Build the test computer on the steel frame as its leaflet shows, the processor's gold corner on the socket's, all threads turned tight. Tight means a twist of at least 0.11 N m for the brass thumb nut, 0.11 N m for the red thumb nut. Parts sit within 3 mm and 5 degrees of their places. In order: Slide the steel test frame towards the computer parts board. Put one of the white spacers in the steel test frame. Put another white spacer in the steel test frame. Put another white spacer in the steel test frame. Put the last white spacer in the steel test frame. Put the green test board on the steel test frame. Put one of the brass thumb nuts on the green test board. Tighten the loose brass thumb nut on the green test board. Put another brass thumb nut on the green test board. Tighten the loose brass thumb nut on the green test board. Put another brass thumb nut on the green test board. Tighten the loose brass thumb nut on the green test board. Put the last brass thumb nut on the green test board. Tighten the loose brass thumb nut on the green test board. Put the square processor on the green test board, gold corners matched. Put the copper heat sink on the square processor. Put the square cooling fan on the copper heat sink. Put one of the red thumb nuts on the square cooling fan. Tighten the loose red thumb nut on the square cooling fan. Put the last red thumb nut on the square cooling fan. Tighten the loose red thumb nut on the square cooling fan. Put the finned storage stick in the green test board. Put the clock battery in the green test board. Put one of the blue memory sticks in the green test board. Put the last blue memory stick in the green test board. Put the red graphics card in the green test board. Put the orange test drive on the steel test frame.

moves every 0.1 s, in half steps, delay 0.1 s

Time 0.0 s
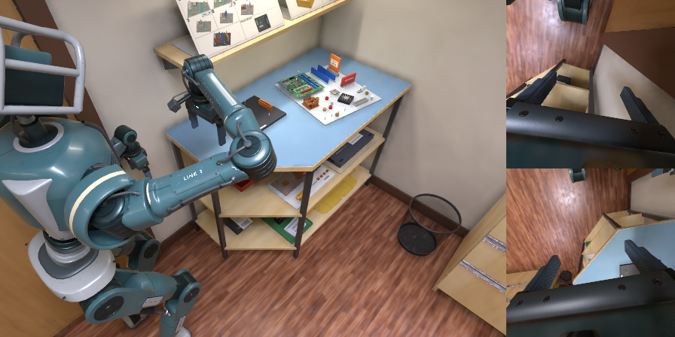C547 R462658430500600499425500567110e496616364 L379744467500600499425501566110e336715412

hold
R500506500 L500506500
R500518500e500518500 L500518500e500518500
R500536500e500536500 L500536500e500536500
R500548500e500548500 L500548500e500546500
R500554500e502550500 L500554500e498544498
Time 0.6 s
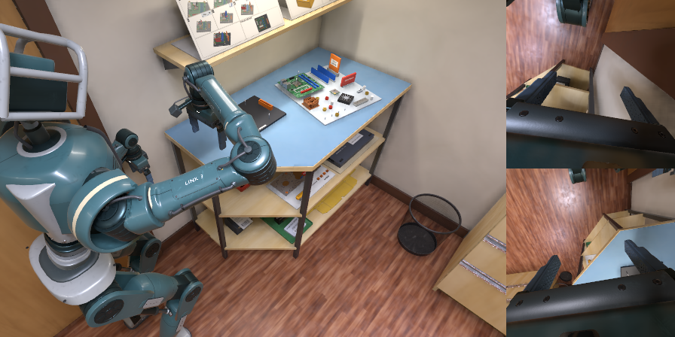C547 R462664430500600499425500567110e497619364 L379750467500600499425501566110e336719411

R500550500e500546500 L500550500e498544498
R500544500e500542500 L500544500e500544500
R500536500e498540500 L500536500e502544502
R500528500e498534500 L500526500e504542504
Re498518500
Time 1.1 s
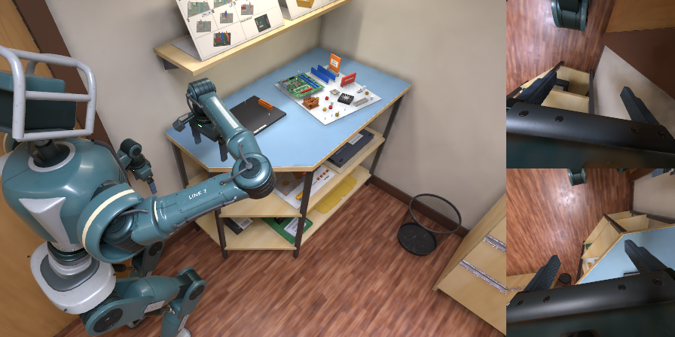C547 R462676430500600499425500567110e497633364 L379762467500600499425500566110e336732411

L500502500
hold
hold
hold
hold
R502500500500502500500
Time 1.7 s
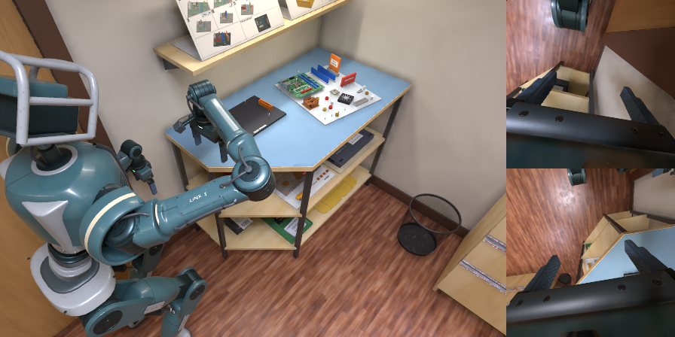C547 R462676430500600499425500567110e496633364 L379762467500600499425501566110e336733412

R506500499500506500500
R510500499500514502500
R516502497502520502500
R520502496502526504500
R526504494502532504500
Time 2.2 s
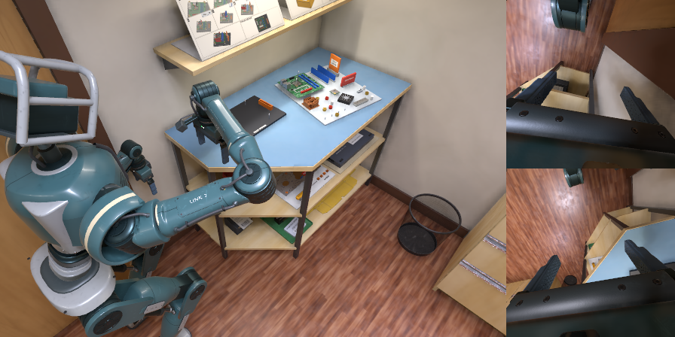C547 R465676429499600501435499576110e497634362 L379762467500600499425501566110e336733412

R530504493502540504500
R535504491500546504500e510516475
R541504490501552506500e510520475
R547506488503558506500
R551508483503564506500
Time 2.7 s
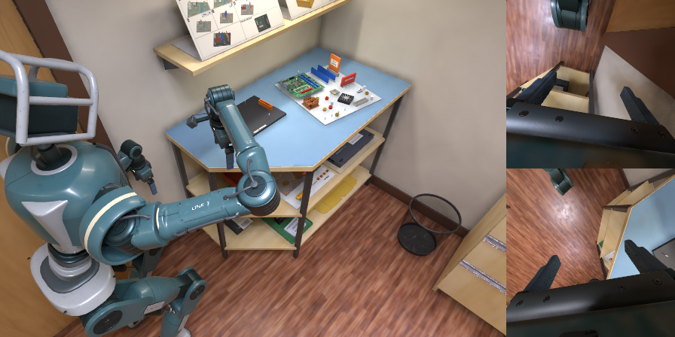C547 R474678427495600503474495596110e499638355 L379762467500600499425501566110e336733412

R552510479501568508500
R556510475499574510500
R562512470499578510500e506524453
R565514466499582510500e504524451
R567516460497588510500e501524446
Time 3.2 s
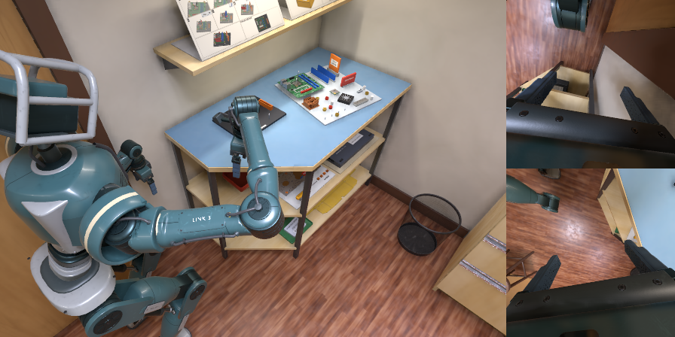C547 R488680421491599507533496594110e501641345 L379762467500600499425501566110e336733412

R568518454497592510500e499524442
R570520450495594512500
R571522443495598512500
R570524435493602513500
R568524428493604515500
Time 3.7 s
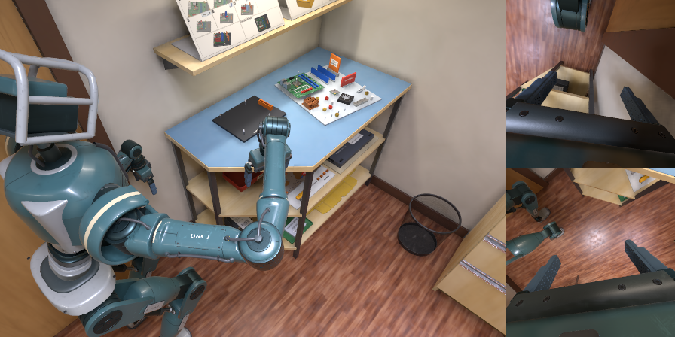C547 R508686406489599513596507528110e499648327 L379762467500600499425501566110e336733411

R565526422493606515500
R565528416491608515500
R562528408491610515500
R558528404491610515500
R551528397491610515500
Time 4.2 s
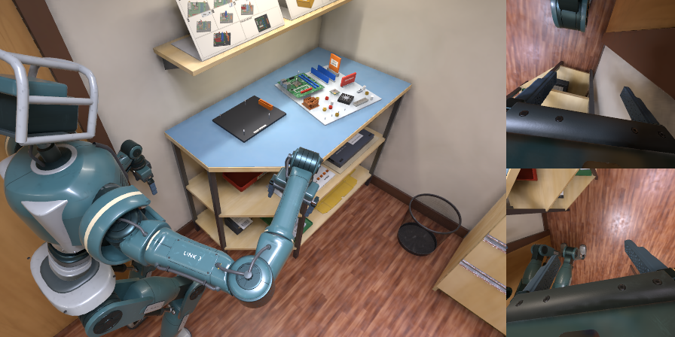C547 R524693384490598516575518437110e493653310 L379762467500600499425501566110e336733411

R547526393489610515500
R540526390489610515500
R534526386489608515500
R528524385491606513500
R522522384491604511500
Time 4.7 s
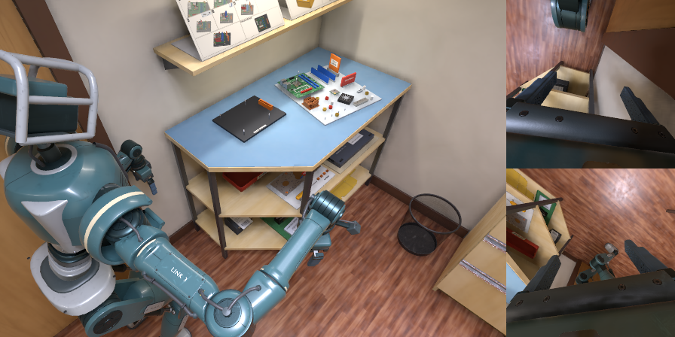C547 R533699358493598516496515401110e485655298 L379762467500600499425501566110e336733411

R515520382491604511500
R508518385491600511500
R502516385491596511500
R498514388491594509500
R492512390491592509500e455502466
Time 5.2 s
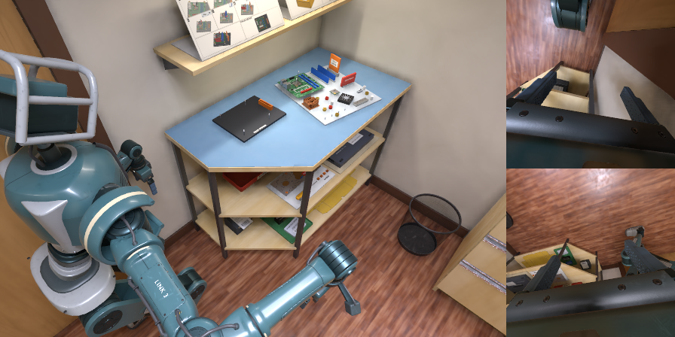C547 R536704325497599512414504449110e471655284 L379762467500600499425501566110e336733411

R487510397493586507500e455502470
R485508401493582507500e455500472
R481506405492576505500
R478504414492570505500
R479502418492566503500
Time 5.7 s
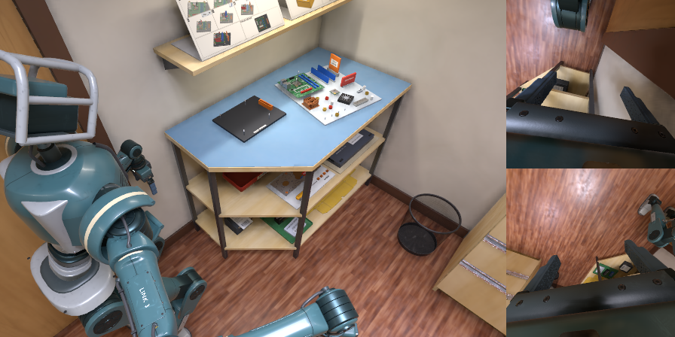C547 R531706300499600507402498519110e459654277 L379762467500600499425501566110e336733412

R479500426494560503500
R478500434494554503500
R479500444496548500500
R479498450496542500500e475498490
R482498457496536500500e477500492
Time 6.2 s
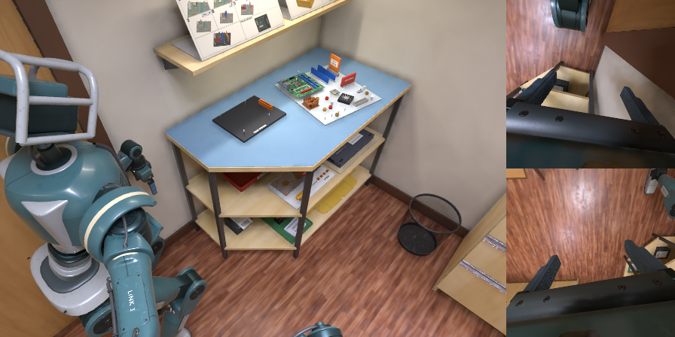C547 R526706283500600502421499562110e451652273 L379762467500600499425501566110e336733412

R485498465496528500500e481502494
R488498475498522500500
R490500481498516500500
R495500490
hold
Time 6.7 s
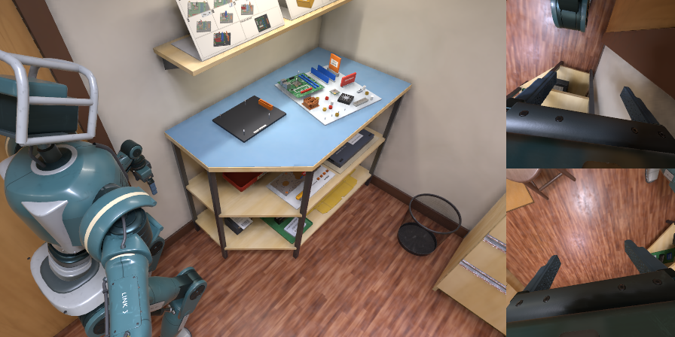C547 R523705277500600500434500575110e448652272 L379762467500600499425501566110e336733412

R500500500500500500500
hold
hold
Le493500507
Le483502516
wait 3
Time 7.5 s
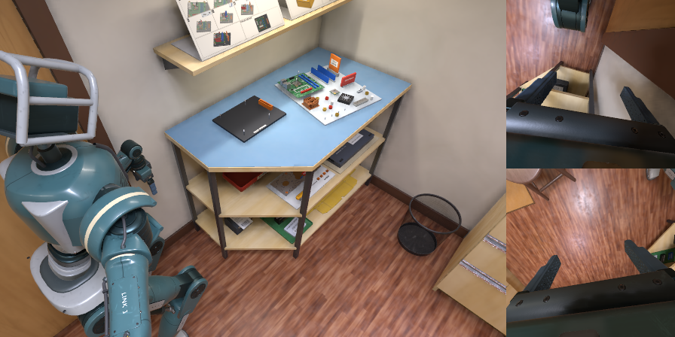C547 R523705277500600500434500575110e447653272 L379762467500600499425500566110e334733414

hold
B500498503
B500494508
B500489514
B501484521
B501480527
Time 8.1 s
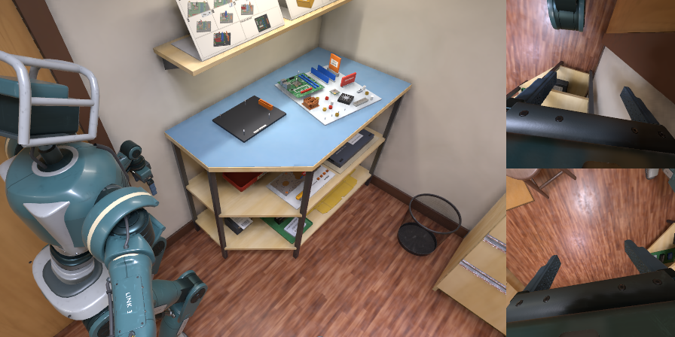C547 R527705278500600500433500574110e451652272 L379762466500600499424501565110e335733411

B502476532
B502472537
B502468542
B502466546
B502464548
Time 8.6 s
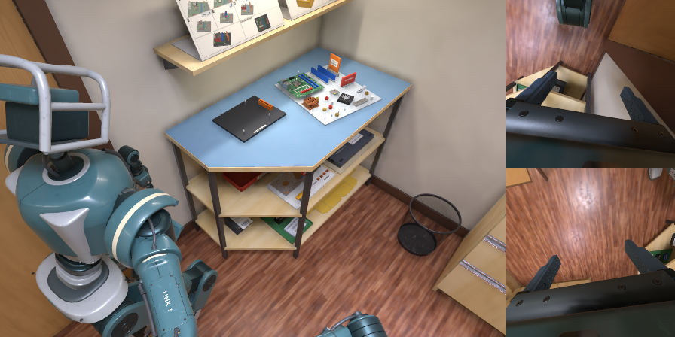C547 R550705291500600500423500564110e480652276 L378762457500600499416501554110e343733395

B503462550
B503461551
B503461552
B503461553
B503462551
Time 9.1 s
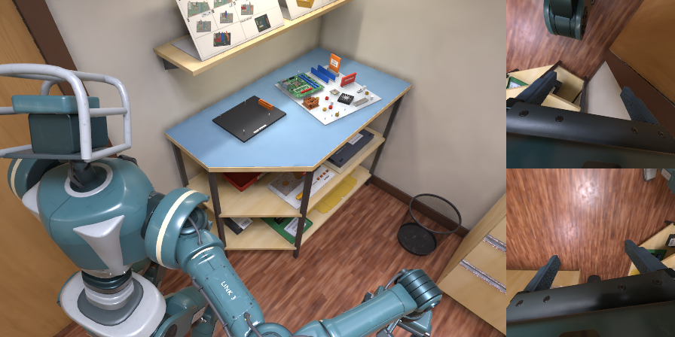C547 R579705314500600500413500549110e513652286 L380762445500600499407501537110e357733378

B503464548
B502466546
B502468543
B502471539
B502475533
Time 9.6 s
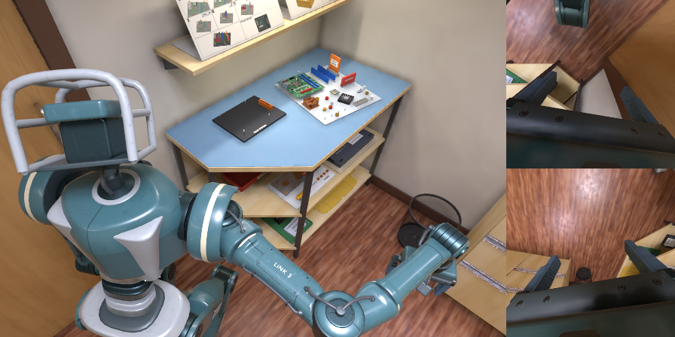C547 R601705339500600500406500533110e540652299 L383762434500600499402501521110e371733365

B501479529
B500483523
B500488517
B500492510
B501497505
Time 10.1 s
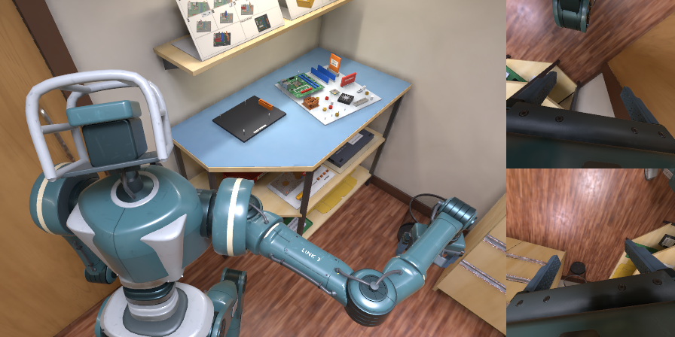C547 R610705352500600500403500525110e551652306 L385762429500600499401500513110e377733360

B501500506
B502501514
B503501524
B505501535
B506502544
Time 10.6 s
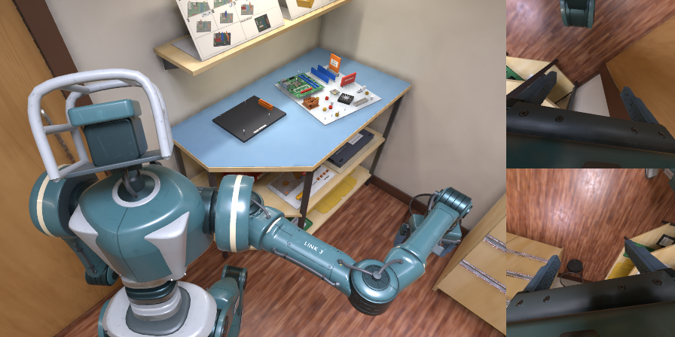C547 R611705361500600500402500521110e553653312 L382762428500600499400500509110e377733358

B507502553
B508503560
B509503566
B510503573
B510504577
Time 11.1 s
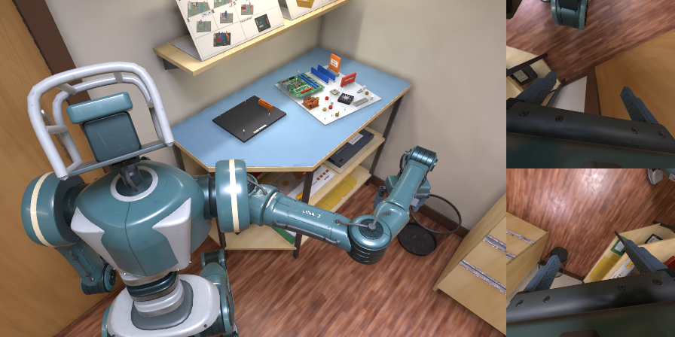C547 R604705400500600500400500502110e557653340 L366762420501600500401501489110e376733351

B511504581
B511504584
B511504584
B511504584
B511504583
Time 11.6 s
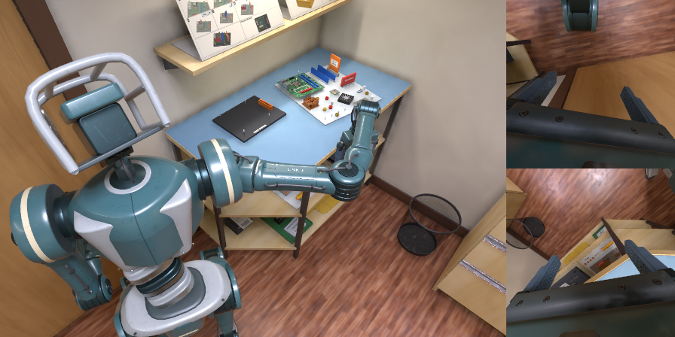C547 R577705458500600500405500469110e550652391 L345762402501600500409501458110e377733338

B511504580
B511504577
B510504572
B509503566
B507503558
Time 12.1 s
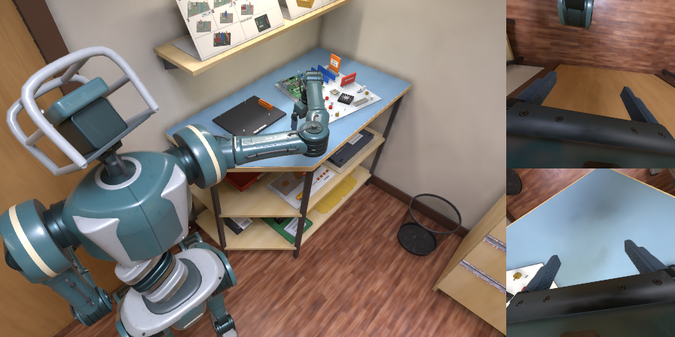C547 R544705497500600500416500446110e537652421 L333762383501600500423501436110e380733331

B506502550
B506502542
B505501533
B503501523
B501500513
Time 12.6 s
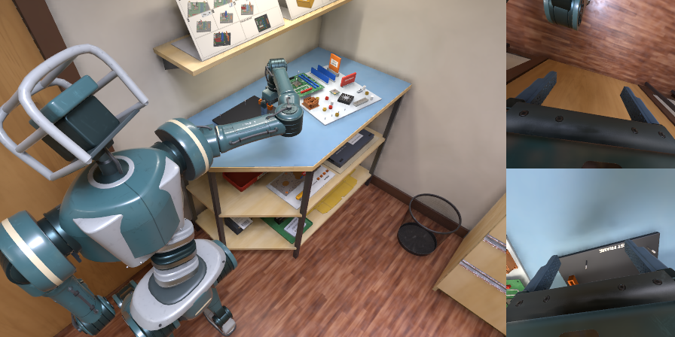C547 R514705518500600500427500432110e521652443 L328762368501600500436501423110e383733325

hold
hold
hold
hold
hold
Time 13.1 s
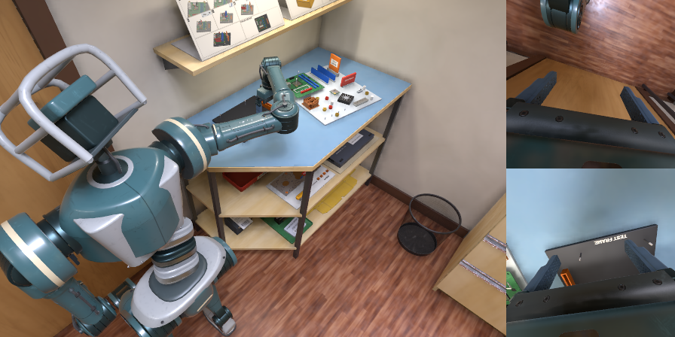C547 R512705519500600500428500431110e520652444 L328762367501600500437501422110e384733325

R487502509
R470506521
R453512532
R441516539500500500490
R426520549
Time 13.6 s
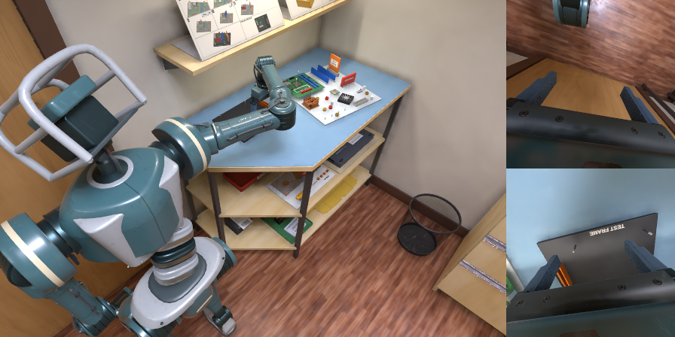C547 R503708525500600500428500431109e517652451 L328762367501600500437501422110e384733325

R415522558500498500500e462514572
R407522565
R406516569
R408508569
R414500568500498500500
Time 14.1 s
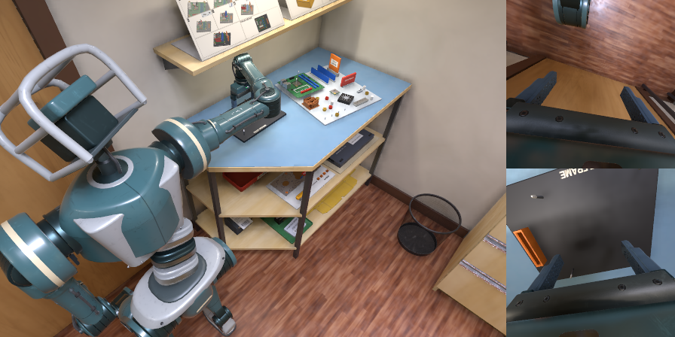C547 R480712542500600500428500430100e504655470 L328762367501600500437501422110e384733325

R432502564
R449510561
R472518549
R485522537
R496514520
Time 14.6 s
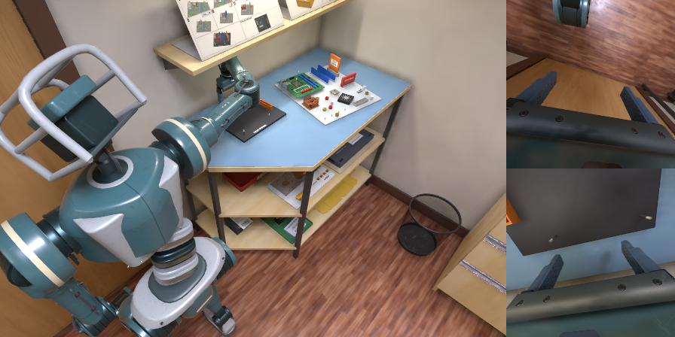C547 R469715555500600499429500430100e491657482 L328762367501600500437501422110e384733325

hold
R500500500
hold
R500502500
R500508498
R502516498
